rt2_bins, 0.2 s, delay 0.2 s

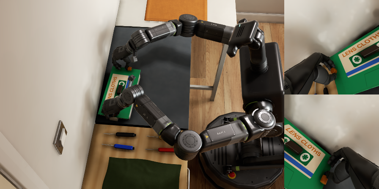R 730 -108 63, -1 0 -100, 100 0 -1, 18, tips 15 23 124, 24 58 125, 7 55 125, -10 41 66, -22 39 60. L 727 164 58, 0 0 -100, -100 -1 0, 15, tips 15 -34 125, 24 -65 126, 6 -63 125, -10 -40 66, -22 -39 59. Base. Camera 463 919 1399, 9 -54 -84, -99 -11 -4

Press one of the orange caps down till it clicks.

0 128 128 128 128 128 128 221 128 130 128 128 127 128 128 129 128 128 128 128 128 128 128 128 128 128 128 128 128 255 128 128 128 128 128 128 128 128 128 128 128 127 128 128 128 128 128 128
